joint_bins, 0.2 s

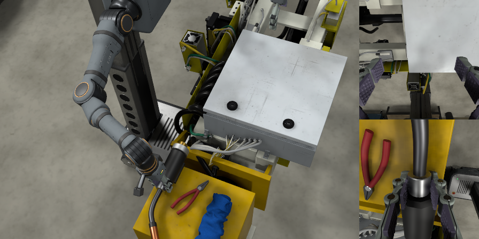R joints 19 79 66 79 -93 67, 446 -660 27, 21 3 -98, -98 0 -21, 30. L joints 110 -21 7 8 -116 23, 607 -7 238, 0 0 -100, 0 -100 0, 106. Torso joints 901. Camera 874 -1165 1454, -29 45 -85, 91 41 -9

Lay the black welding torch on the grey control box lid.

148 121 125 113 111 125 0 137 128 112 131 135 127 255 128
